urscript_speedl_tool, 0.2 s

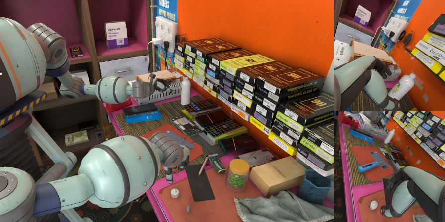R 20 556 523, 2 100 2, 37 -3 93, 42, tips 15 18 124, 24 75 125, 6 75 125, -10 40 66. L 15 545 1077, 86 43 29, 31 1 -95, 64, tips 15 -7 124, 24 -86 125, 6 -86 126, -10 -40 66. Camera 671, 0 53 85, 100 0 0

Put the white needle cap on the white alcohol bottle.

speedl(in_tool([0.002, 0.024, 0.048, 0.11, 0.01, -0.14]), a=5) # right
rq_move(143) # right
set_thumb([0.000, 0.000, 0.000]) # right
set_index([0.000, 0.000, 0.000]) # right
set_middle([0.000, 0.000, 0.000]) # right
set_ring([0.000, 0.000, 0.000]) # right
speedl(in_tool([0.004, -0.085, 0.032, 0.27, 0.06, -0.16]), a=5) # left
rq_move(86) # left
set_thumb([0.000, 0.000, 0.000]) # left
set_index([0.000, 0.000, 0.000]) # left
set_middle([0.000, 0.000, 0.000]) # left
set_ring([0.000, 0.000, 0.000]) # left
